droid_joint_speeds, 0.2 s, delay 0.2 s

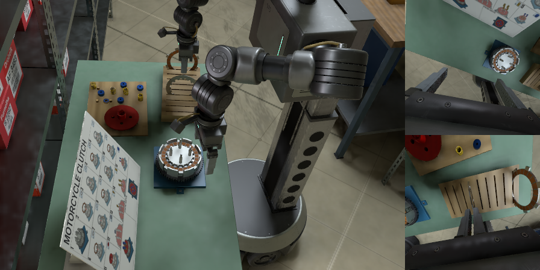R joints 122 10 -122 129 -50 8 35, 390 -102 163, 1 3 -100, -19 -98 -3, 6. L joints -30 137 33 116 -64 31 149, 448 389 293, 0 0 -100, 0 -100 0, 110. Torso joints 777. Camera 695 1061 1151, -22 -63 -74, -97 23 9

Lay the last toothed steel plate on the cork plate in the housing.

[-0.18, -0.04, -0.07, -0.03, 0.00, -0.19, -0.02, 0.84, 0.00, 0.00, 0.00, 0.00, 0.00, 0.00, 0.00, 0.00, 0.000]
